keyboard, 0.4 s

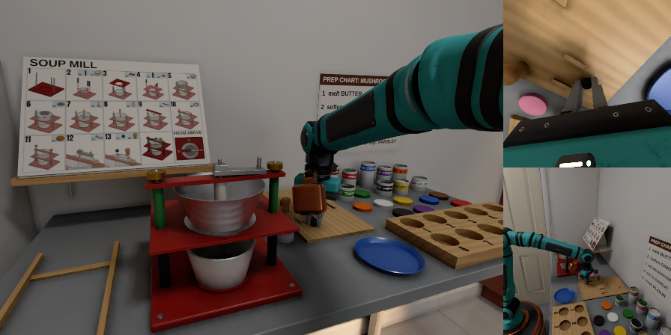R 174 325 668, 0 100 0, 90 0 -44, 17. Base. Camera 353, 0 26 97, 100 -1 0

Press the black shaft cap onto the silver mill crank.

> r45 x17
